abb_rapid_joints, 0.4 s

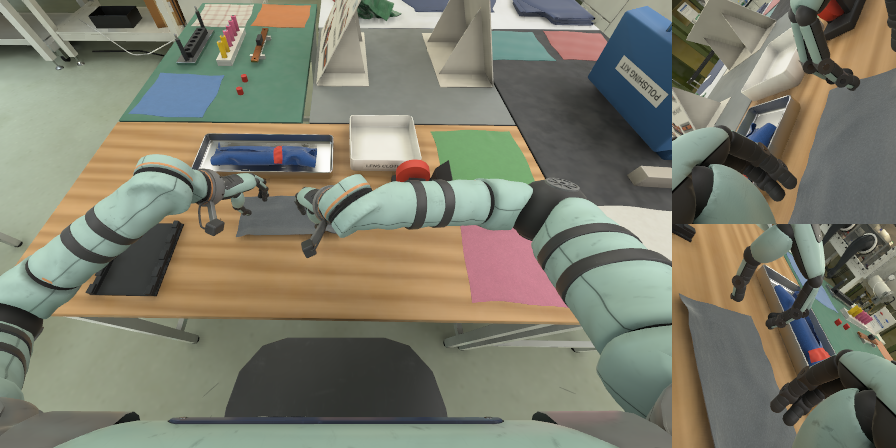R joints 68 31 -70 117 55 -90 88, 422 54 894, 10 4 -99, 80 60 10, 33, tips 13 16 104, 18 62 106, 3 62 105. L joints 29 54 -26 124 70 -78 38, 459 180 893, 9 -4 -99, -79 60 -10, 34, tips 13 -16 105, 17 -62 105, 3 -63 105. Torso joints 240. Base. Head 0 52. Camera 134 1 1349, 51 0 -86, 0 -100 0
T_ROB_R: MoveAbsJ [68.3,30.7,-70.2,117.1,55.4,-89.6,88.4], vmax, fine, tool0;
T_ROB_R: g_MoveTo 33.5;
T_ROB_R: Set_thumb [12.7,16.4,104.3];
T_ROB_R: Set_index [18.0,62.4,105.6];
T_ROB_R: Set_middle [3.0,62.5,105.4];
T_ROB_L: MoveAbsJ [29.2,53.6,-25.8,124.1,70.5,-77.9,38.3], vmax, fine, tool0;
T_ROB_L: g_MoveTo 33.8;
T_ROB_L: Set_thumb [12.6,-16.2,104.6];
T_ROB_L: Set_index [17.3,-62.4,105.4];
T_ROB_L: Set_middle [3.2,-62.8,105.2];
Set_torso [239.8];
Set_base [0.0,0.0,0.0];
Set_head [0.0,51.6];

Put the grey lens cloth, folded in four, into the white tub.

T_ROB_R: MoveAbsJ [72.6,30.6,-70.5,109.0,66.5,-74.5,63.8], vmax, fine, tool0;
T_ROB_R: g_MoveTo 33.8;
T_ROB_R: Set_thumb [12.8,16.1,104.3];
T_ROB_R: Set_index [18.0,62.5,105.6];
T_ROB_R: Set_middle [3.1,62.6,105.3];
T_ROB_L: MoveAbsJ [40.1,51.8,-31.5,111.3,87.4,-78.5,18.7], vmax, fine, tool0;
T_ROB_L: g_MoveTo 34.1;
T_ROB_L: Set_thumb [12.8,-15.9,104.6];
T_ROB_L: Set_index [17.3,-62.5,105.4];
T_ROB_L: Set_middle [3.2,-62.9,105.2];
Set_base [0.0,0.1,0.0];
